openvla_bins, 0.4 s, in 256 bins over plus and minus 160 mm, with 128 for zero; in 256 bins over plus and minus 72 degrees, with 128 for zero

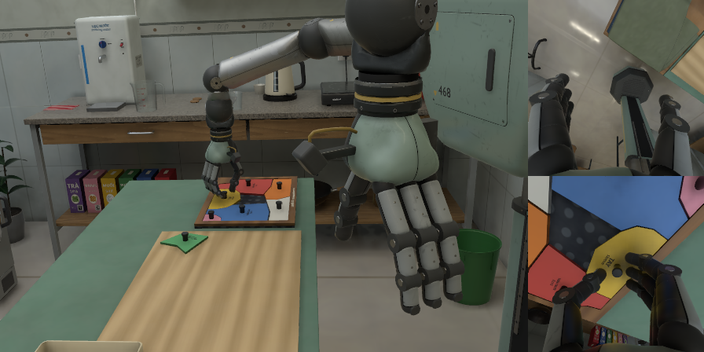R -111 36 1534, 4 94 35, -82 23 -52, 28, tips 0 -24 145, 23 22 147, 0 22 147, -23 22 147. L 118 78 538, 4 95 32, -39 -28 88, 126, tips 0 76 145, 23 -74 147, 0 -74 147, -23 -74 147. Base. Camera 570, -4 -94 -33

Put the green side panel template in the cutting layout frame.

114 114 77 128 131 129 67 128 128 128 128 128 128 128 128 128 128 128 128 128 128 128 128 128 128 255 128 128 128 128 128 128 128 128 128 128 128 128 128 128 128
